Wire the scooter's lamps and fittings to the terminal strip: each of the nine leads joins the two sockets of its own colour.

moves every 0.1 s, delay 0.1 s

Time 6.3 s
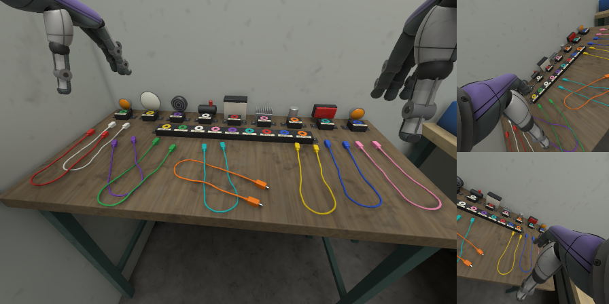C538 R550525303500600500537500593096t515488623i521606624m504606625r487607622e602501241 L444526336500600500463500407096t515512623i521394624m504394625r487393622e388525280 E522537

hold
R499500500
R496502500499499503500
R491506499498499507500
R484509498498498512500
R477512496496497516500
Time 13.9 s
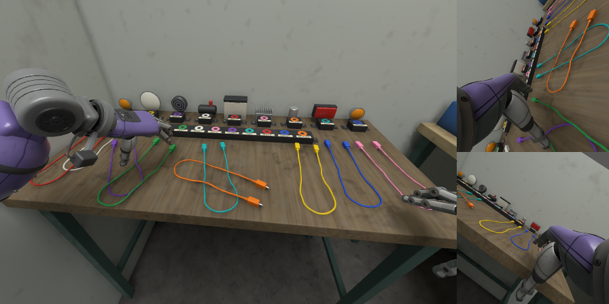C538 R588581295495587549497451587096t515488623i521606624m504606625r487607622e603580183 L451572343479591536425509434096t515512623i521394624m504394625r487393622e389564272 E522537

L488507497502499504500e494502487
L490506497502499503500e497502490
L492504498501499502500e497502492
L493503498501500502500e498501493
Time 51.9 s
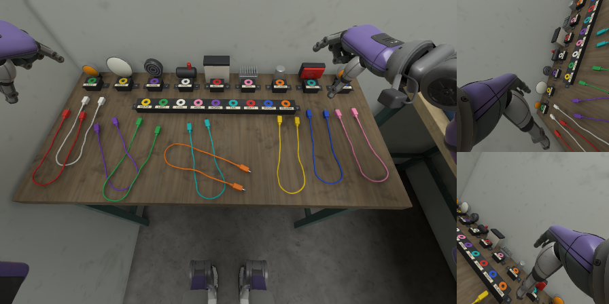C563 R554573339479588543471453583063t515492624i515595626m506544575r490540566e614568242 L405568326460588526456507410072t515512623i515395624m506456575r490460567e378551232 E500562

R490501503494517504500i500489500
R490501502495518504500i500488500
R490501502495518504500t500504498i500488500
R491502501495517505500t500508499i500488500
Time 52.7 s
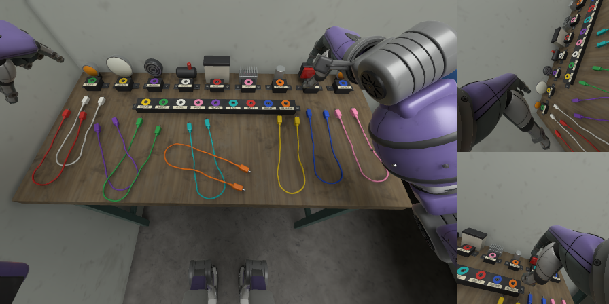C563 R546575340485592537522467592026t515515625i515570626m506544574r490540566e594584258 L405568326460588526456507410072t515512623i515395624m506456575r490460567e378551232 E500562

R493504499498518508500t500503500i500494499
R494505498499517508500t501518496i503480494m500500498r500501498
R494506498499517508500t500503500i499500500m500500499r500501500
R494506498500517508500t500509498i500496499
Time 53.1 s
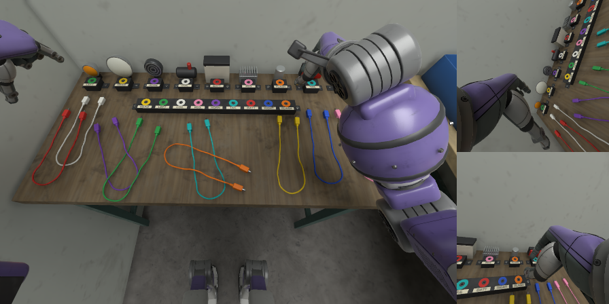C563 R543577340484591539549473583006t516529623i517556623m506544573r490541565e583589263 L405568326460588526456507410072t515512623i515395624m506456575r490460567e378551232 E500562

R494506498501517508500t499495502i498511503m500500501r500500501
R494507497501517508500e481508500
R495508496502516509500i499507501e483508498
R496508496503516508500t500499500e482509495
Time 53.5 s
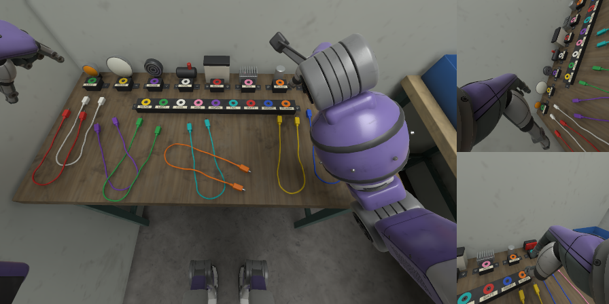C563 R541579339483588544571480568013t515527625i515566626m506544574r490541566e574593263 L405568326460588526456507410072t515512623i515395624m506456575r490460567e378551232 E500562

R495510495504516508500e481509494
R495510495505517508500e476511490
R495512494505517507500e475512487
R495512494505517507500e476510487
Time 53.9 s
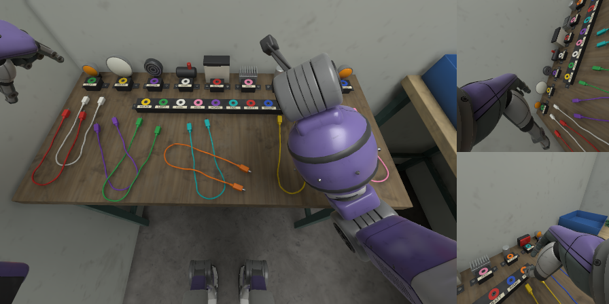C563 R539583337484583553587486547014t515527624i515567625m506544574r490541566e565597260 L405568326460588526456507410072t515512623i515395624m506456575r490460567e378551232 E500562

R496514494506517507500e476510484
R497515494507516506500e479509482
R497517493507517506500e482507482
R497519493508517505500e485506483
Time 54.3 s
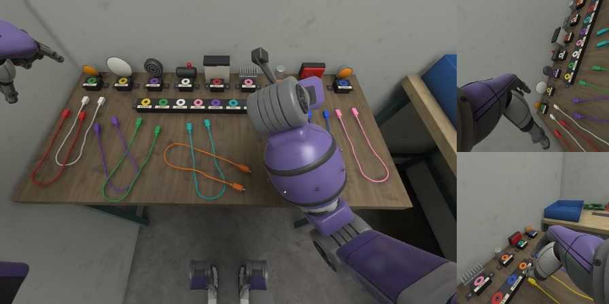C563 R538589335491576564597492523014t515527624i515567625m506544574r490541566e556601254 L405568326460588526456507410072t515512623i515395624m506456575r490460567e378551232 E500562

R497523494508516505500e487506483
R497528494508516504500e488505482
R498534495508515503500e490504481
R498539496507512503500e494503483
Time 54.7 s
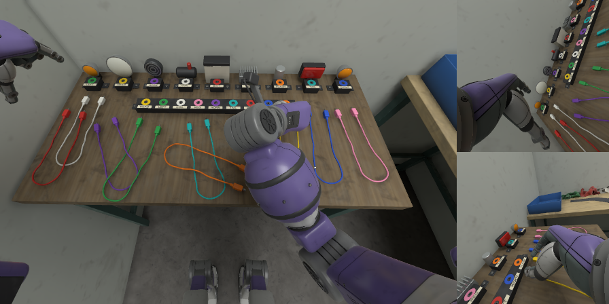C563 R537599333503568573600498498014t515527624i515567625m506544574r490541566e550604246 L405568326460588526456507410072t515512623i515395624m506456575r490460567e378551232 E500562

R500538498504507502500e503502490
R501532500e506501495
R501519501
hold
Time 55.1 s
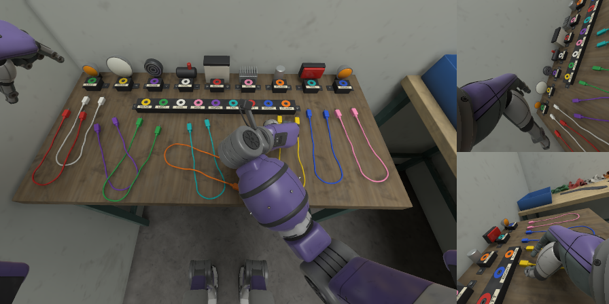C563 R537614332508564576599500489014t515527624i515567625m506544574r490541566e550605241 L405568326460588526456507410072t515512623i515395624m506456575r490460567e378551232 E500562

R500501500
R500500500
hold
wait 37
R504503505
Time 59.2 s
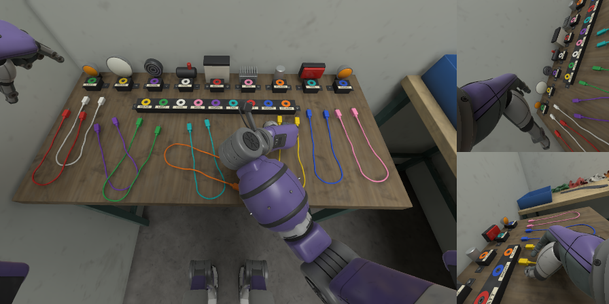C563 R537615332508564576599500490014t515527624i515567625m506544574r490541566e550605240 L405568326460588526456507410072t515512623i515395624m506456575r490460567e378551232 E500562

R507505510
R508508512
R508509511t500502500i500498500
R506509508t501505499i501496499
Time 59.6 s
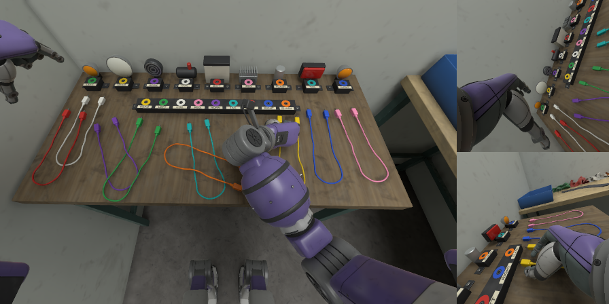C563 R539617336508564576599500490014t515527624i515567625m506544574r490541566e551604242 L405568326460588526456507410072t515512623i515395624m506456575r490460567e378551232 E500562

R503509505t500502500i500498500
Rt500505499i500495499
Rt501511497i501489497m500500497r500500497
Rt501512497i502489497
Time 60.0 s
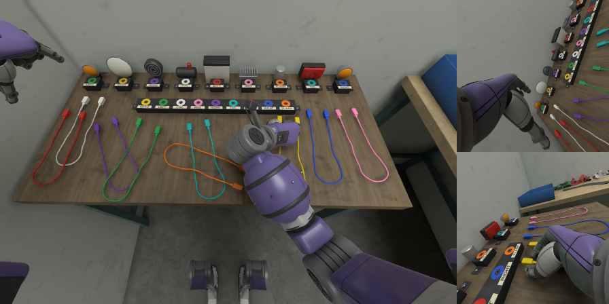C563 R541620338508564576599500490009t516530624i515564625m506544574r490541566e551604243 L405568326460588526456507410072t515512623i515395624m506456575r490460567e378551232 E500562

Rt501514496i502488496m500500497r500500497
Rt501514495i502486495m500500497r500500497
Rt501515495i502485495m500500497
Rm500500497r500500497
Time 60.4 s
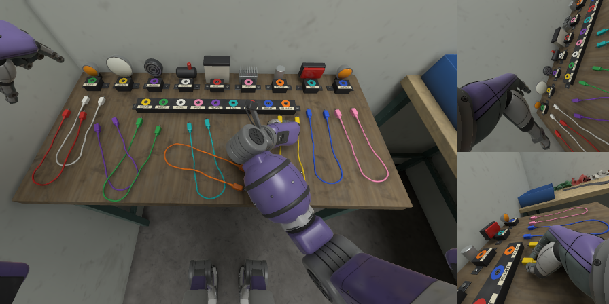C563 R541620338508564576599500490001t516536623i516559624m506544570r490541561e551604243 L405568326460588526456507410072t515512623i515395624m506456575r490460567e378551232 E500562

Rm500500497r500501497
Rt502516494i503484494m500500497
Rm500500497r500501497
hold
Rm500501497r500501498
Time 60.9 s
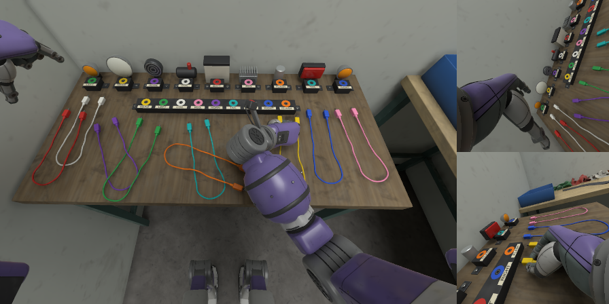C563 R541620338508564576599500490001t515535623i516559624m507544566r490542558e551604243 L405568326460588526456507410072t515512623i515395624m506456575r490460567e378551232 E500562

hold
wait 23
Rt503516495
hold
hold
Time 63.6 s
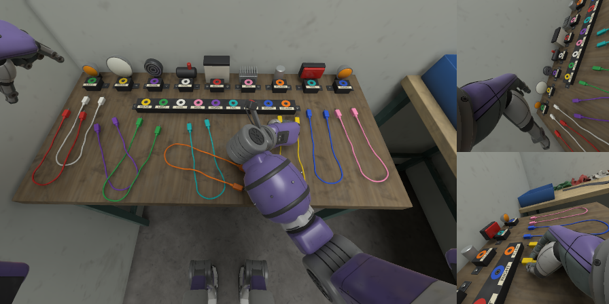C563 R541620338508564576599500490002t516535623i517559624m507545563r490543556e551604243 L405568326460588526456507410072t515512623i515395624m506456575r490460567e378551232 E500562

hold
hold
hold
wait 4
R493489499
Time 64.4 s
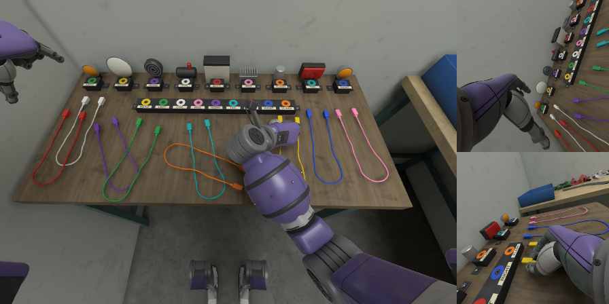C563 R541620338508564576599500490002t516535624i517559624m507545563r490543556e551604243 L405568326460588526456507410072t515512623i515395624m506456575r490460567e378551232 E500562

R485478499500499500500
R479476502497493498500e495498511
R479481505494487497500e503497511
R482486508493483496500e506497510
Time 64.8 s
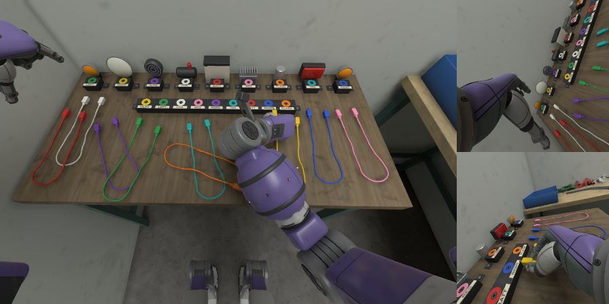C563 R534612338504566575600498496002t516536624i517559624m507545563r490543556e549604245 L405568326460588526456507410072t515512623i515395624m506456575r490460567e379551232 E500562

R483489509494482496500e507497510
R484491510494482496500
R485491512494482496500
R486492513494483495500
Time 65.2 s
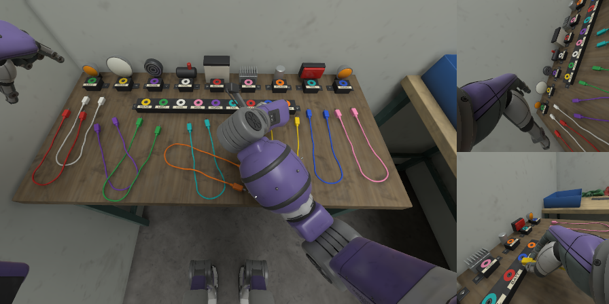C563 R526608342490573567597493523002t516535624i517559624m507545563r490543556e552603250 L405568326460588526456507410072t515512623i515395624m506456575r490460567e378551232 E500562

R486492513494482494500
R487493513495482494500
R487493513495483495500e510493516
R487494513495483494500e513490520
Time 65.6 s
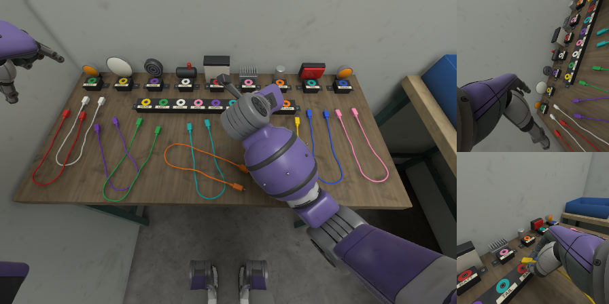C563 R520605347480580557587488548002t516535624i517559624m507545563r490543556e554600256 L405568326460588526456507410072t515512623i515395624m506456575r490460567e378551232 E500562

R487494513495482494500e519487524
R487495512496482494500e517487522
R487495512496482493500e511488519
R487495512497483493500e506489516
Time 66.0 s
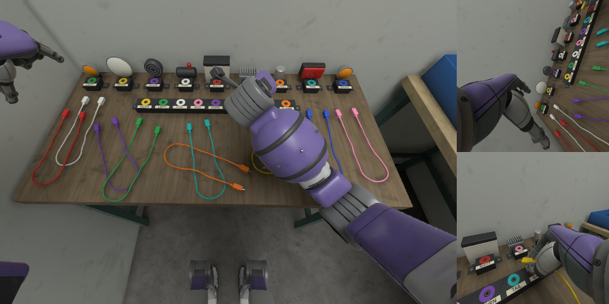C563 R514603352475586545570484570002t516535624i517559624m507545563r490543556e560595265 L405568326460588526456507410072t515512623i515395624m506456575r490460567e378551232 E500562

R486495511497483493500e505489515
R485495510497482492500
R485495510498482492500
R485496510498483492500
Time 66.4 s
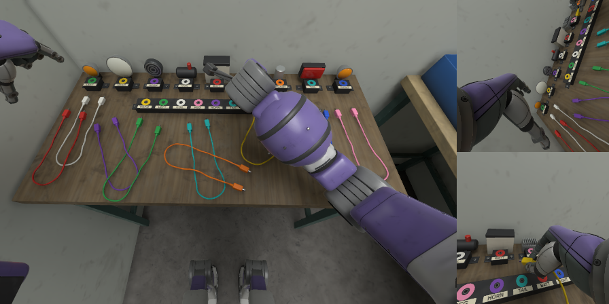C563 R508601356475590534548481586002t516535624i517559624m507545563r490543556e562591272 L405568326460588526456507410072t515512623i515395624m506456575r490460567e378551232 E500562

R484496509498483492500
R483496507499483492500
R483496506499483492500
R482496505500482492500
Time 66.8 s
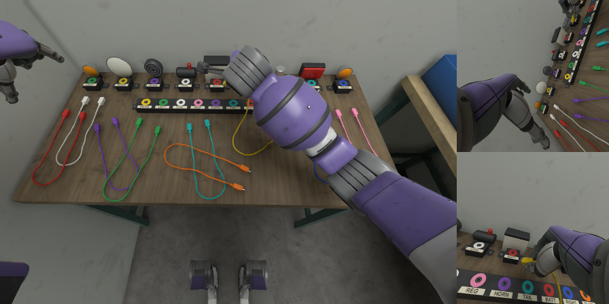C563 R501600360479594527522478595002t517535624i517559624m507545563r490543556e562586278 L405568326460588526456507410072t515512623i515395624m506456575r490460567e378551232 E500562

R481496505500482492500
R480497503500483492500e498486514
R479497502501484492500
R478497501501483491500
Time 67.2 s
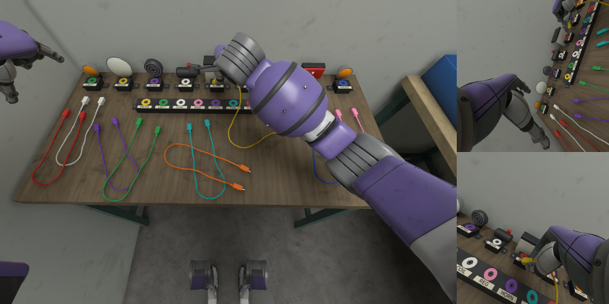C563 R493598361485596522494477597002t517535624i517559624m507545563r490543556e561580284 L405568326460588526456507410072t515512623i515395624m506456575r490460567e378551232 E500562

R477498499501483492500
R476497497502483492500
R476498495503483492500
R473498494503483491500
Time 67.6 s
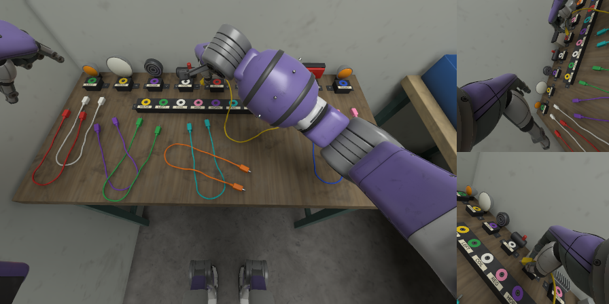C563 R483597361492597521467477592002t517535624i517559624m507545563r490543556e558576289 L405568326460588526456507410072t515512623i515395624m506456575r490460567e378551232 E500562

R472499492503483491500
R471499490504483491500
R470499489504484492500
R468499487504484492500e484490507
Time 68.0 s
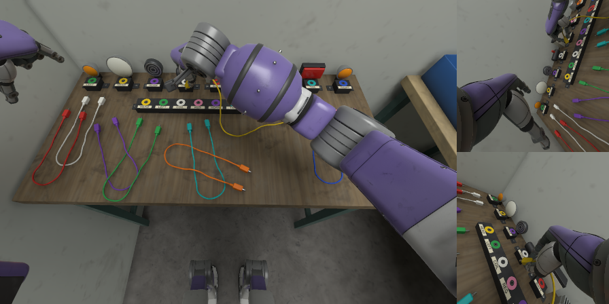C563 R471597357499597526442479579002t517535624i517559624m507545563r490543556e552572292 L405568326460588526456507410072t515512623i515395624m506456575r490460567e378551232 E500562

R466499485505484492500e483489507
R464500483506484492500
R461501481506483492500
R460501481506484492500e476481508
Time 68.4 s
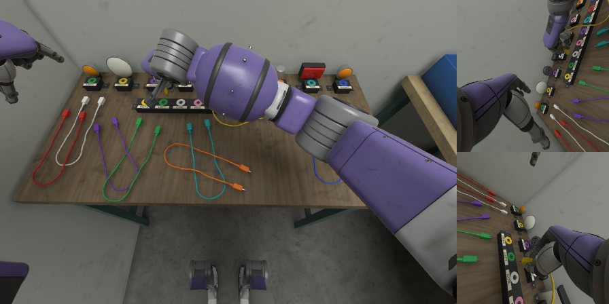C563 R456597351504594534423482561002t517535624i517559624m507545563r490543556e544568294 L405568326460588526456507410072t515512623i515395624m506456575r490460567e378551232 E500562

R458502481506484492500e475470512
R456504483507484492500e471466510
R458506486507484492500e467476502
R463506493508484493500e468486496
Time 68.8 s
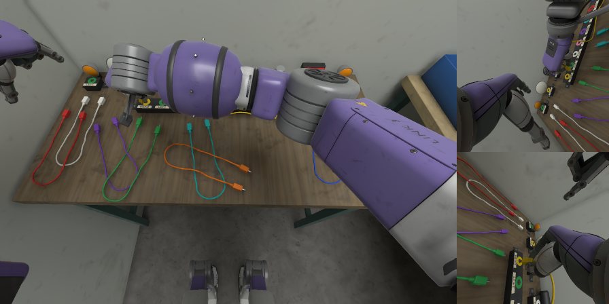C563 R438598343506589544409487539002t517535624i517559624m507545563r490543556e533557298 L405568326460588526456507410072t515512623i515395624m506456575r490460567e378551232 E500562

R470507498508484493500e473493494
R482509503508485493500e483499494
R493511506509485493500
R505511513509486494500
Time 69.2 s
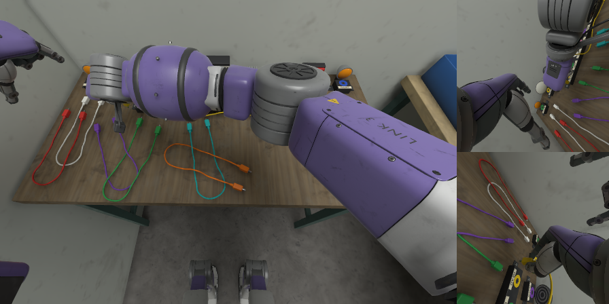C563 R427601344505583556401494516002t517535624i517559624m507545563r490543556e521553296 L405568326460588526456507410072t515512623i515395624m506456575r490460567e379551232 E500562

R514511519508487495500
R518508523505492497500
R516505522
R510502514
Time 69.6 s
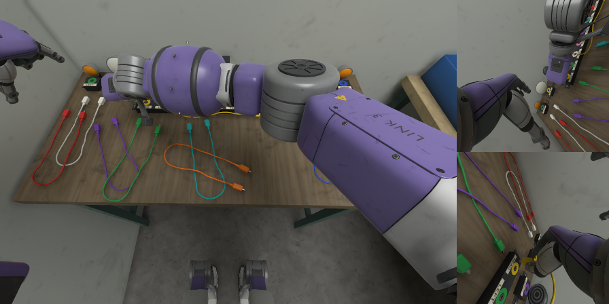C563 R433605352501577564400500501002t517535624i517559624m507545563r490543556e524553297 L405568326460588526456507410072t515512623i515395624m506456575r490460567e378551232 E500562

hold
hold
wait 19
Rt501516494
hold
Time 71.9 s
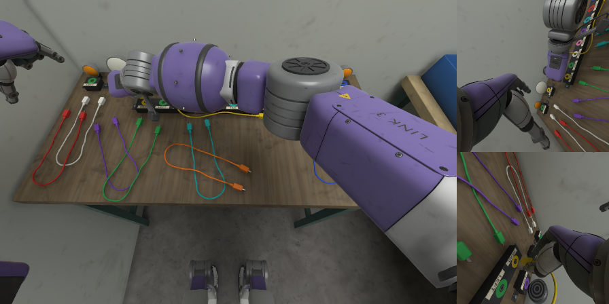C563 R434605354501577564400500501002t517535624i517559624m507545563r490543556e526553298 L405568326460588526456507410072t515512623i515395624m506456575r490460567e378551232 E500562

hold
hold
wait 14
R501504501
R502508501499500499500
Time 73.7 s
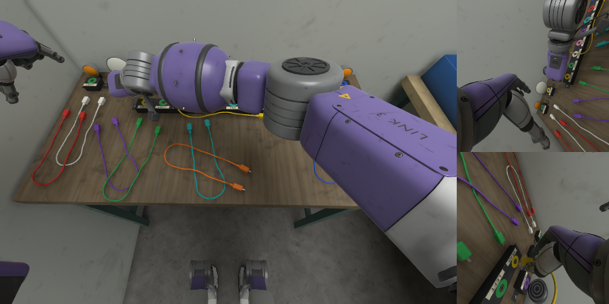C563 R434605354501577564400500501002t516536624i517559624m507545563r490543556e526553298 L405568326460588526456507410072t515512623i515395624m506456575r490460567e378551232 E500562

R502509501
R500506500
R501505500498500503500
R502505501497500504500
